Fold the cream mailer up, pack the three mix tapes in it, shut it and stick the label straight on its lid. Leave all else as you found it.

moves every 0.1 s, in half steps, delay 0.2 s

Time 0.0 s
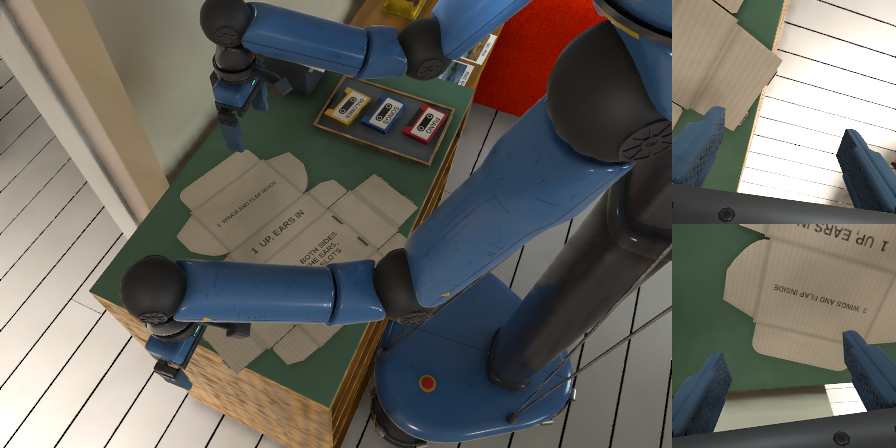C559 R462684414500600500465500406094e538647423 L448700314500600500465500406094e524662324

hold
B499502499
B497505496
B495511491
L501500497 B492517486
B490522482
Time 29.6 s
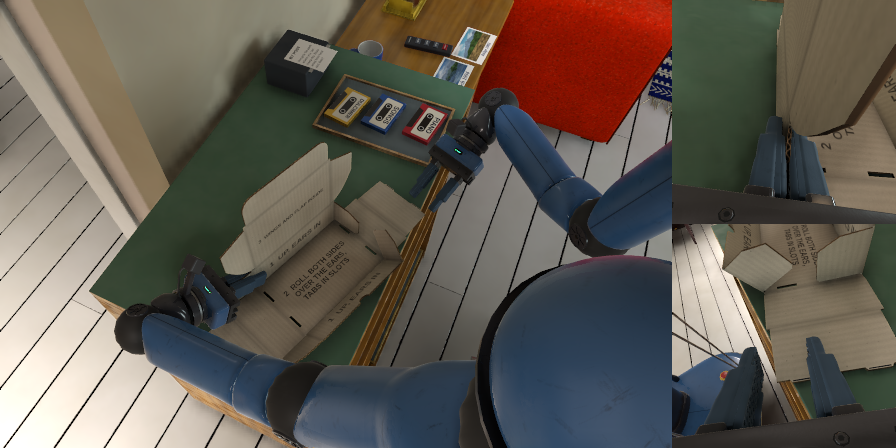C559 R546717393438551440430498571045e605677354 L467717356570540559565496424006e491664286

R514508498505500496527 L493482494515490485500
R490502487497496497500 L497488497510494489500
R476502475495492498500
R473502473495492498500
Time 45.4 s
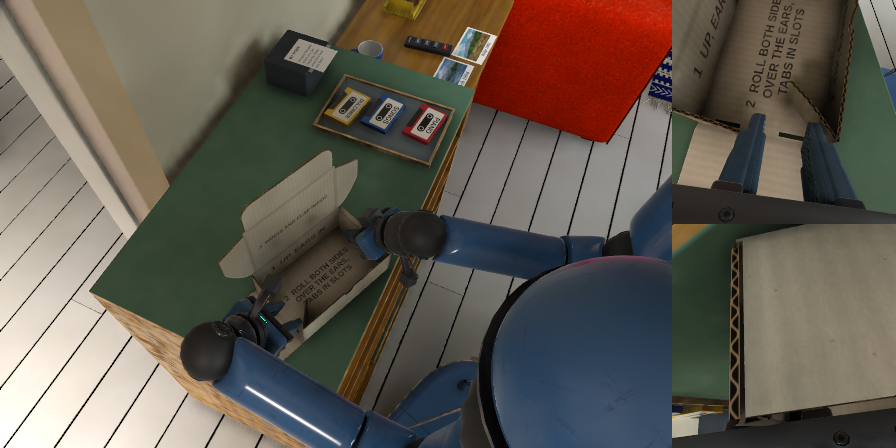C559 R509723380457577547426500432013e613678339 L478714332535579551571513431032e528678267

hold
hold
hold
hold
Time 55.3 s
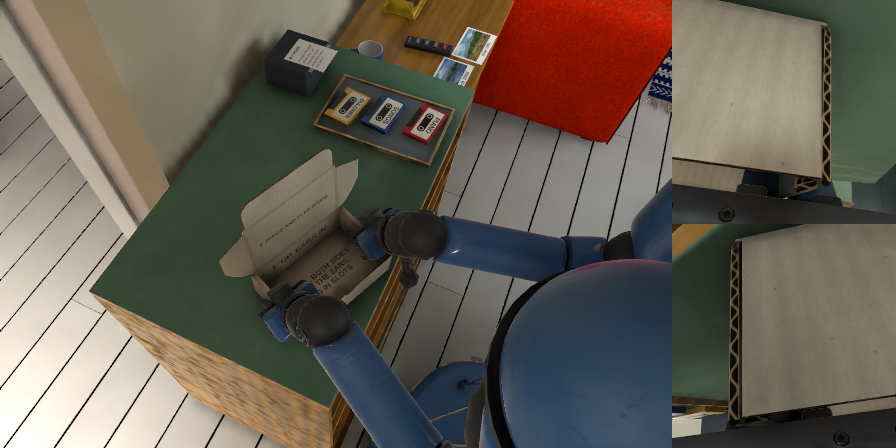C559 R510723380457577547426500433013e613678339 L472722344458578546426499433016e542677252

hold
hold
hold
L494512502506498504520
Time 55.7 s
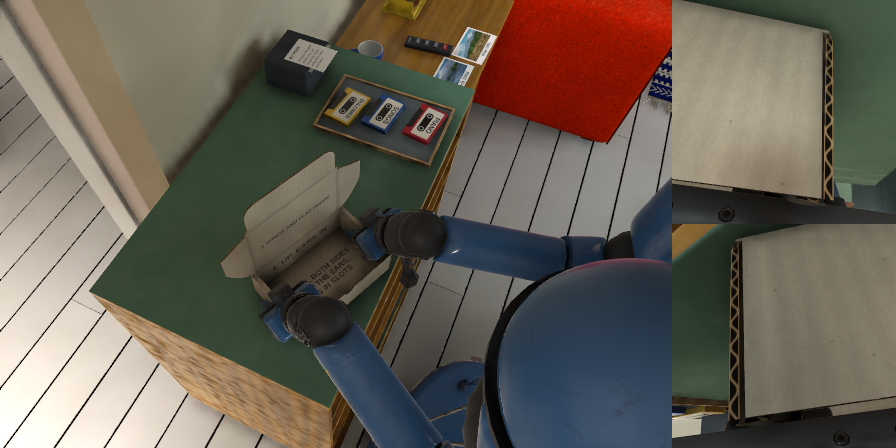C559 R510723380457577547426500433013e613678339 L472723344458578546426499433016e542677252

L497492499
L512458482
L529424466506498504534
L529410461504498498500
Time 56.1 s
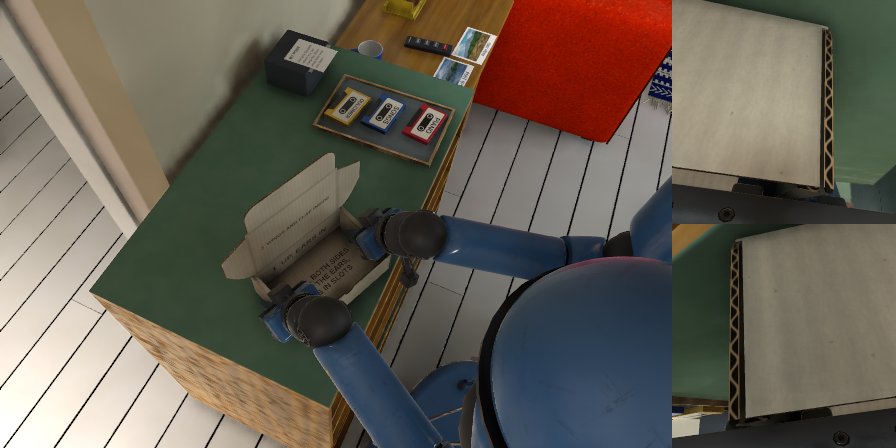C559 R509723380457577547426500433013e613678339 L472721343457577547426500433023e543677251

L515414469505496491500
L496444480510488472500
L480476485516482452500
L470490487518480442500
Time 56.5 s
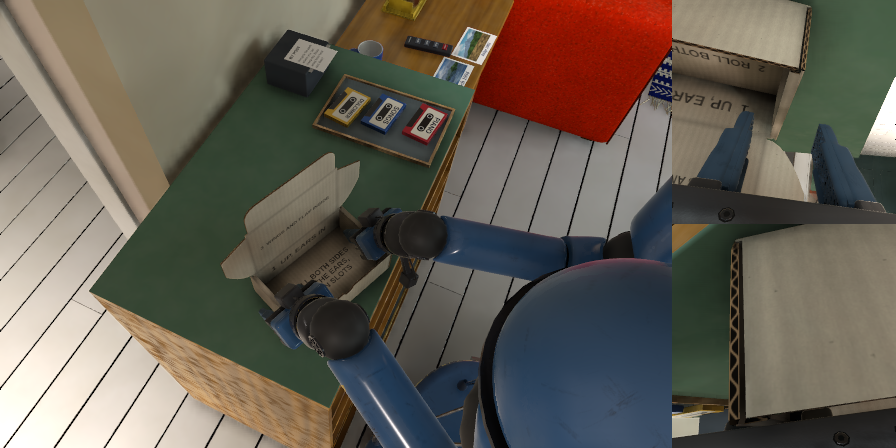C559 R509722380456576547426500433013e613678339 L477703335460578548428506430050e548675245

L469494485518478442500
L469494485517478443500
L471494484517480443500
L470494487518480442500
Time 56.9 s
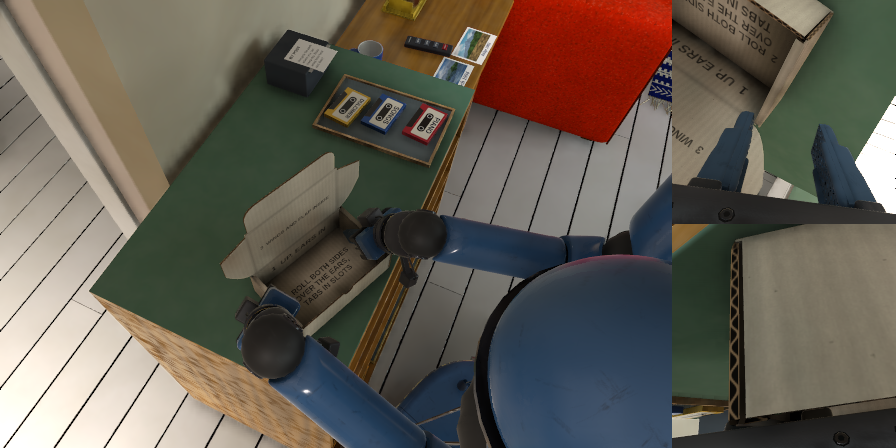C559 R509723380457577547426500433013e613678339 L471701332487582555451543424050e544677257

L470496491518478442500
L470496496515478443500
L470496500510478443500
L465498511503476442500
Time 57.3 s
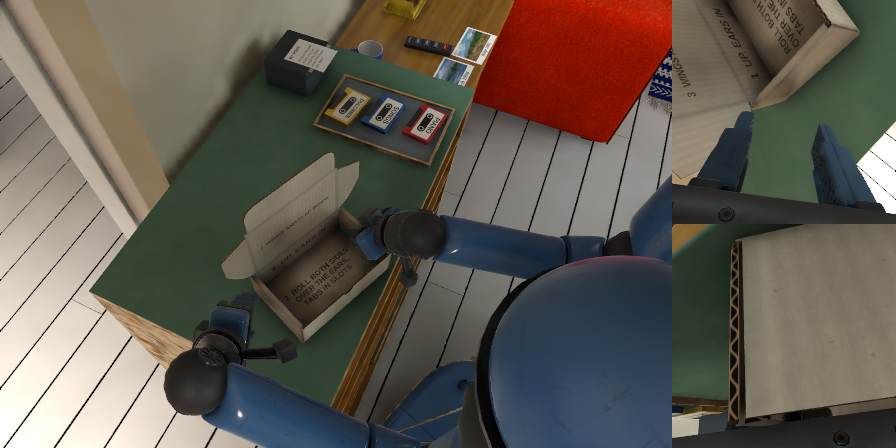C559 R509723380457577547426500432013e613678339 L465699329512574566489567427050e532678265

L461498521494476441500
L463498529491476443500
L463500536491476443500
L462500538490476441500
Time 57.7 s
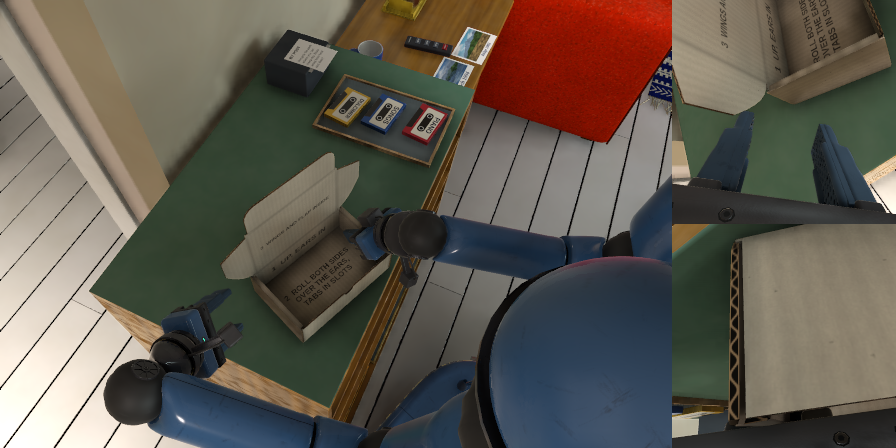C559 R509723380457577547426500432013e613678339 L457698332531564571532563429050e516676269

L461498536490476441500
L461498536491476443500
L464500537491476443500
L473500542491478445500
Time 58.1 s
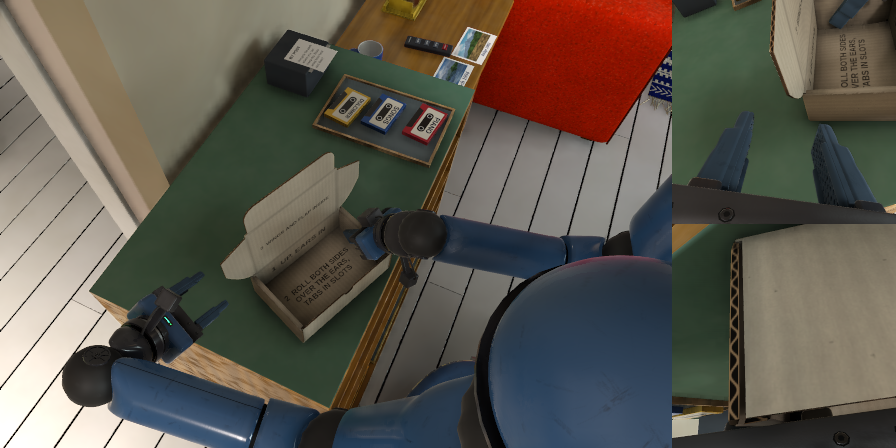C559 R509723380457577547426500432013e613678339 L449698340544552573567535435050e501671274

L486500543493480453500
L522500536494488472500
L556500524
L565498498500498500500
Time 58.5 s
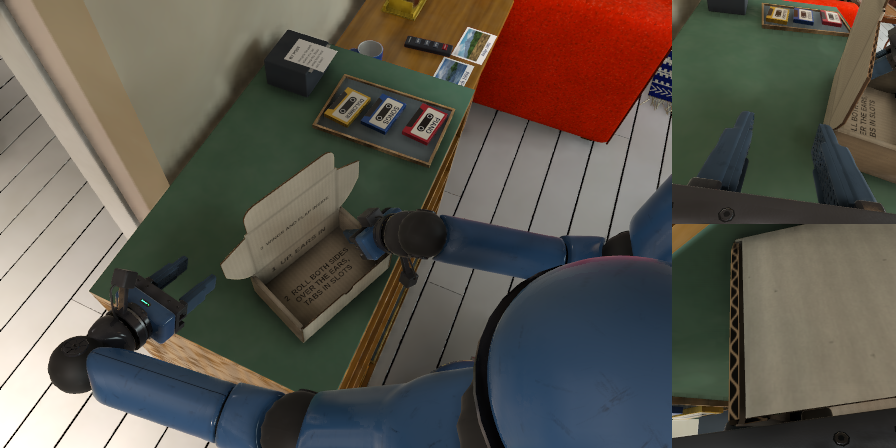C559 R509723380457577547426500432013e613678339 L445698349550538578584501445050e490666278

L561496480501500502500
L560494487500510500500
L560488509500518500500
L552476530500524500500
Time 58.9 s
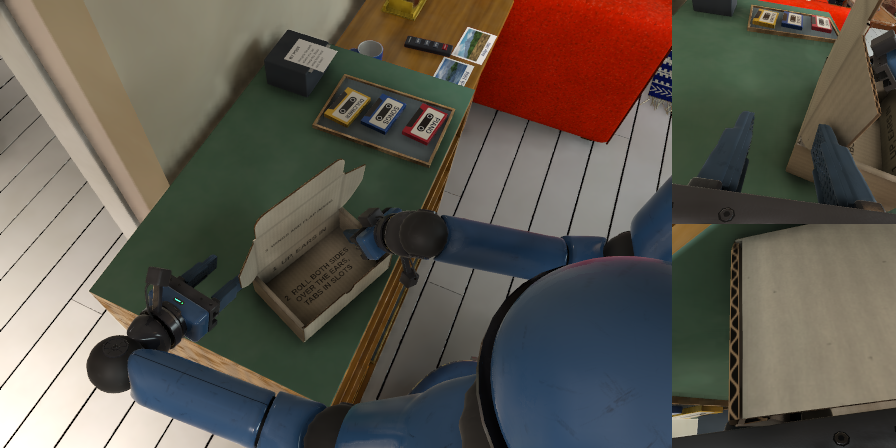C559 R509722380456577547427499432013e614678339 L458697348550538578584500446050e502672275

L542466541499526498500
L534466542498528496500
L529474536498530494460
L516486521498520496460
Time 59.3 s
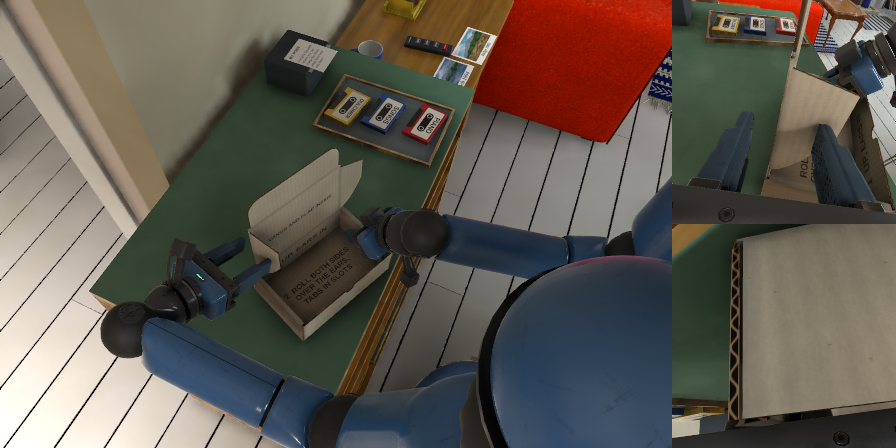C559 R510723380456577546426499433013e614678339 L469691354564538567573499431050e504672278

L504496509499506498460
hold
L498500501500498500460
L498500501500498500490
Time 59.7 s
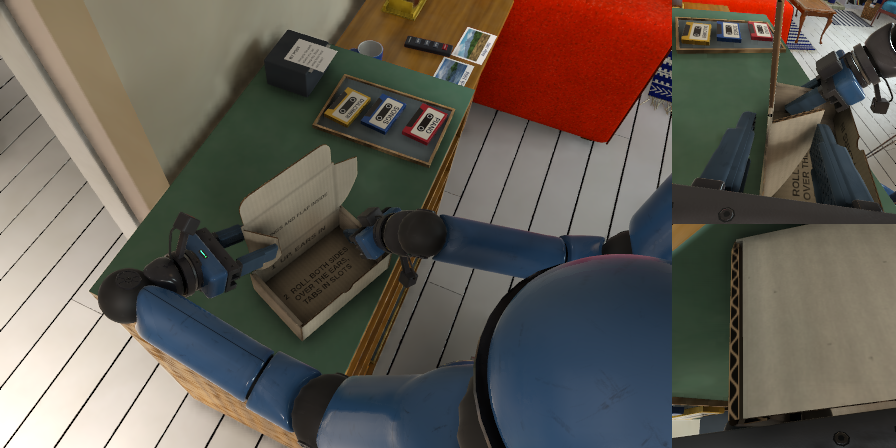C559 R509723380457577547426499433013e613678339 L472689358572537558564497423040e499669284

L498502501500500500481
hold
hold
L501500502
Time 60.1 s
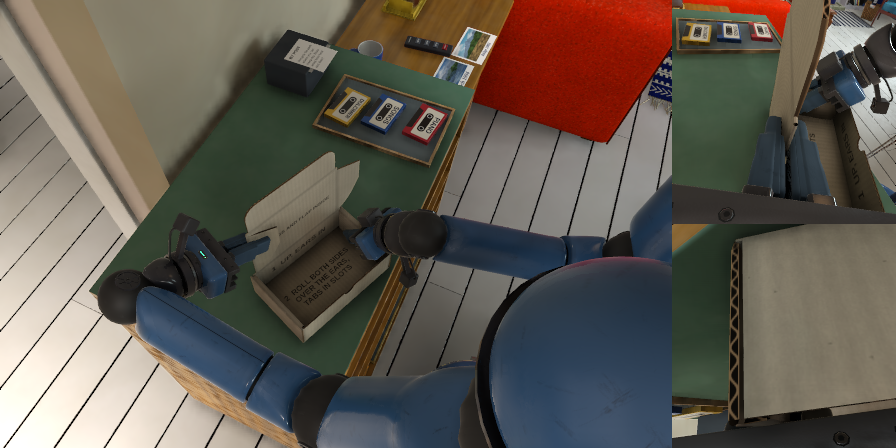C559 R509723380456577547427500432013e613678339 L472689358572537558564497423008e499669284

hold
hold
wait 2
R503482501503502503500 L501478502501494502500
R504460498503500501500 L501458502503492503500
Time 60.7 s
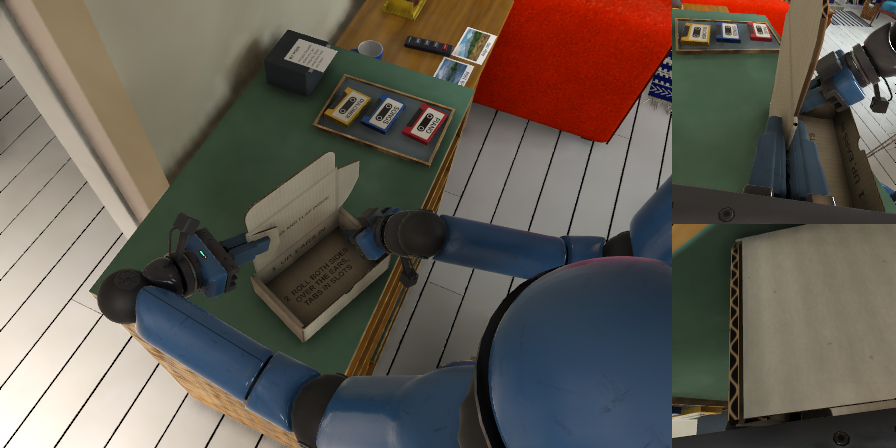C559 R509723380456577546427500432013e613678339 L472688358572537558564497423007e499669284

R503466497500500500500 L500466500503492501500
R501486497
L499498503503494501500
L497500503
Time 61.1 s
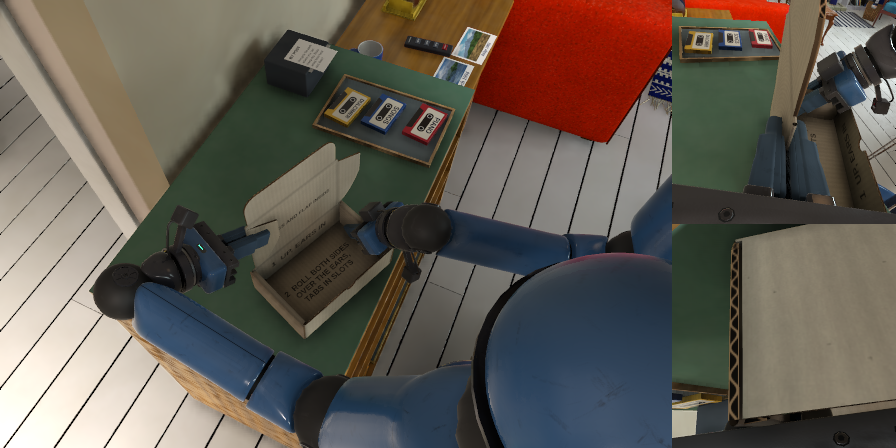C559 R509717380455576547427500431013e614678339 L472683357571537559565498424007e500669283

B500499500
B501494504
B504485511
B506474519
